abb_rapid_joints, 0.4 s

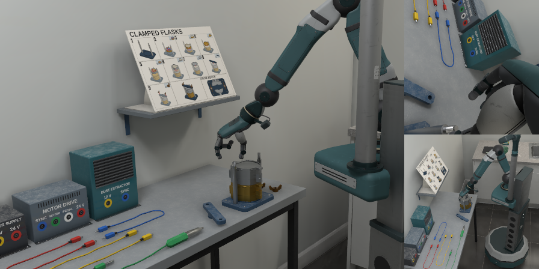R joints -50 14 132 -6 -20, 360 362 188, 22 -7 -97, 41 91 3, 36, tips 15 11 124, 16 80 125, 6 44 74. Torso joints 699. Base. Camera -972 971 615, 91 -35 -23, -37 -93 -4
MoveAbsJ [-50.1,13.6,132.1,-6.1,-20.2], vmax, fine, tool0;
g_MoveTo 35.9;
Set_thumb [15.3,11.0,124.3];
Set_index [15.7,80.2,125.3];
Set_middle [6.4,43.6,74.1];
Set_torso [698.8];
Set_base [0.0,0.0,0.0];

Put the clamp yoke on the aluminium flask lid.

MoveAbsJ [-56.5,27.7,129.0,-18.7,-28.8], vmax, fine, tool0;
g_MoveTo 29.3;
Set_thumb [15.4,16.3,124.4];
Set_index [15.7,77.3,125.3];
Set_middle [6.4,43.3,74.6];
Set_base [0.2,0.0,0.0];
